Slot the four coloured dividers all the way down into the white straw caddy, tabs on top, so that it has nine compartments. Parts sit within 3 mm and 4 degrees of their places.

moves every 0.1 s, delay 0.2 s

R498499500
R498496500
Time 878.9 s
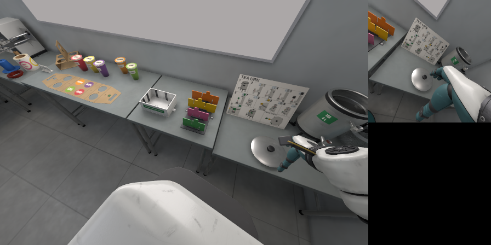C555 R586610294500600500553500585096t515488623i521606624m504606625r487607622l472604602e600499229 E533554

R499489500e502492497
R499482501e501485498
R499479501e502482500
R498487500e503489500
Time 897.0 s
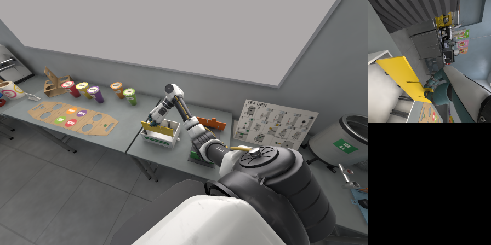C551 R449641366440579512470492405000t515538624i523552625m507553625r490542556l478542551e517614315 E465550

R502504498
Rt504516495m499494498r500501499
hold
hold
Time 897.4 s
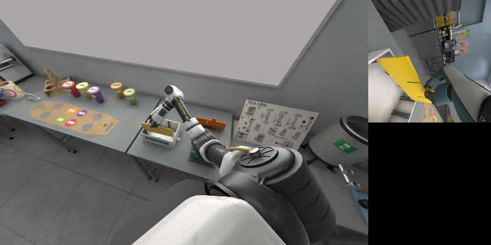C551 R449643366439578513470492405000t514538624i523552625m507553625r490542556l478542551e517614314 E465550

hold
R503494498
R503488498
R502482499t505516494m499494497
R500479499
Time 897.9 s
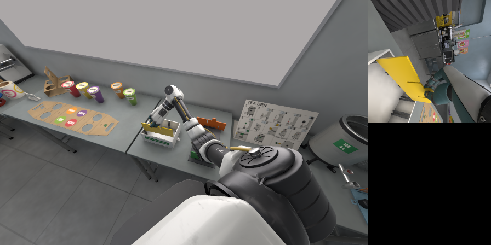C551 R449642366440579513470492405000t514538625i523552625m506553625r490543555l478542551e517614314 E465550

R499484499
hold
hold
hold
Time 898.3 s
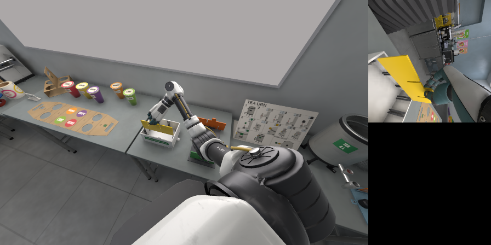C551 R449637366440579513470492405000t515538624i523552625m506553625r490543555l478542551e517613315 E465550

hold
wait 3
R500502498501499502500
R500506499502498503500
R501507499
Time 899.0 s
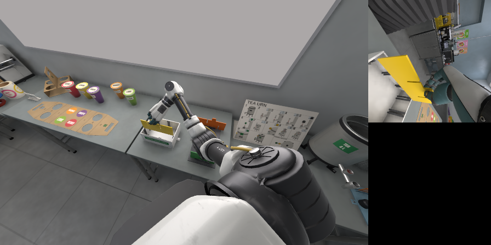C551 R449637366440579513470492405000t515538624i523552625m506553625r490543555l478542551e517613315 E465550

R500504499501499501500
R500503498
R500503498
R500505498
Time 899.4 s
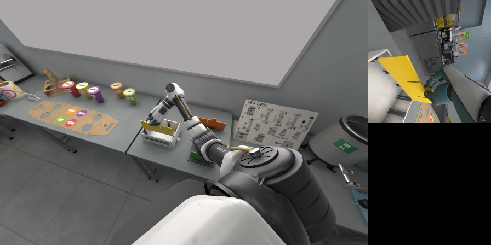C551 R449639366437577513472493404000t515538624i523552625m506553625r490543555l478542551e518614315 E465550

R500506499
R499506499
R499505499
R500503498
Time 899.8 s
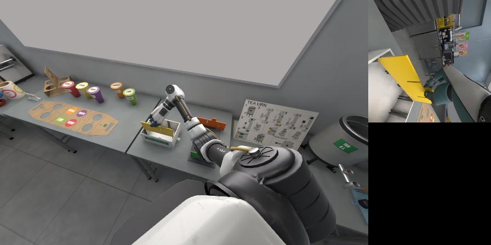C551 R449642366437577513472493404000t515538624i523552625m506553625r490543555l478542551e518614315 E465550

R500500498
hold
hold
hold
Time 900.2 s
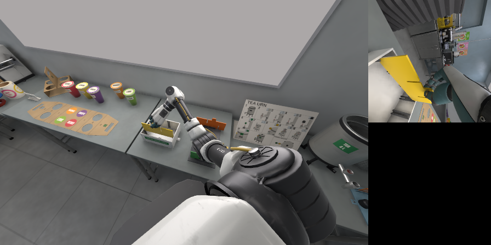C551 R449644366437577513472493404000t515538624i523552625m506553625r490543555l478542551e518614314 E465550

R500502499
R500507499
R500512499
R500514499
R500513499
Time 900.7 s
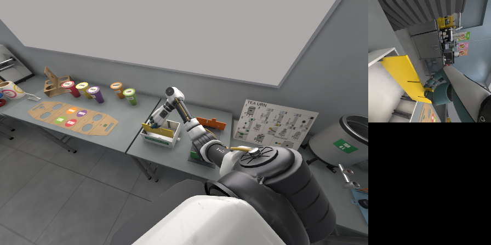C551 R449646366437577513472493404000t515538624i523552625m506553625r490543555l478542551e517615314 E465550

R500511498
R500512498500500500500
R500514498
R500515499
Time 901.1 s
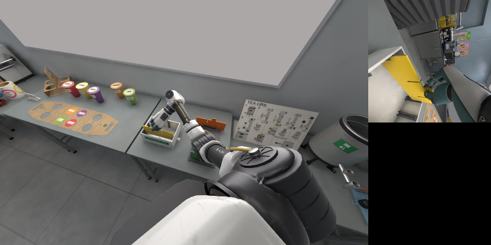C551 R449652366437577513472493404000t515538624i523552625m506553625r490543555l478542551e517615313 E465550

R500514499
R500511499
R500507499
R499504499
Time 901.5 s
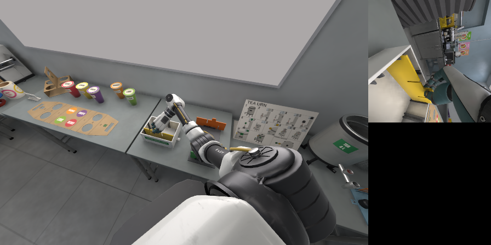C551 R449658366437576512472492404000t515538624i523552625m506553625r490543555l478542551e516615313 E465550

R499502499
hold
hold
hold
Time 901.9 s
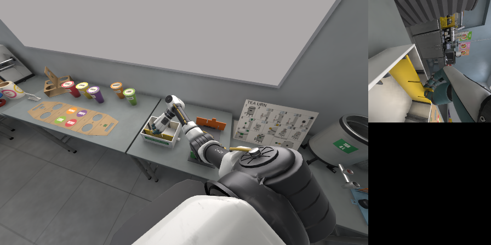C551 R449660366437576512472492404000t515539624i523552625m506553625r490543555l478542551e515615313 E465550

Rt501508497i499495498m500497498
R500498498t501500500i500499500m500499500
R500497498t500498500i500502500m500502500
R500495499t500496500i500504500m500504500
R500488499t500491500i500513501m500511500r500499502l500499501
R502479498t500487500i500516500m500514500r500498506l501497503
R509466493t500491500i500511500r500499505l500499504
R520458488i500505499r500499503l500499503
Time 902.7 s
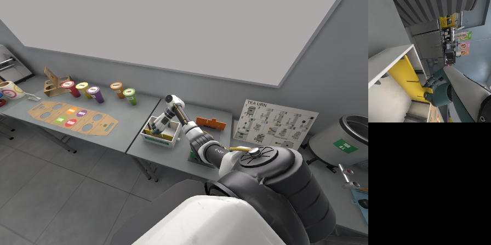C551 R449659366437577512472492404009t514533625i524558626m506558625r490542556l478542551e515615313 E465550

R537463480499500499500r500499505l501499505
R552474472499500498500
R560486466498499494500r500500504l501500504
R561493465497499491500m501500500l500500502
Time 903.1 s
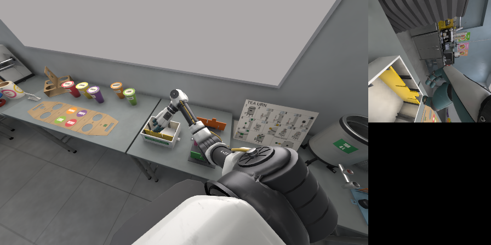C551 R457645363437577513472493404029t515525625i524569625m506569625r490540562l478539556e527617311 E465550

R560496465495498486500
R560498465493498481500
R559499466493498478500
R558501467492499477500
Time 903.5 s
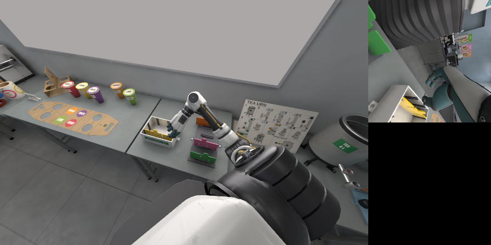C551 R481642350447584510472493404029t515524625i524569625m506569625r490540566l479539559e555615307 E465550

R558503468492499475500
R557507469492498474500
R548510473493498479500
R540512478495499486500
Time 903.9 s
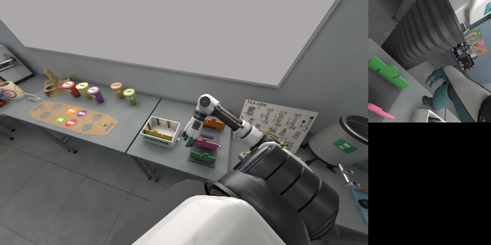C551 R505643336475597500471493405029t515524625i524569625m507569625r490540566l479539560e576604305 E465550

R528511485497500492500
R517509490
R507505495
hold
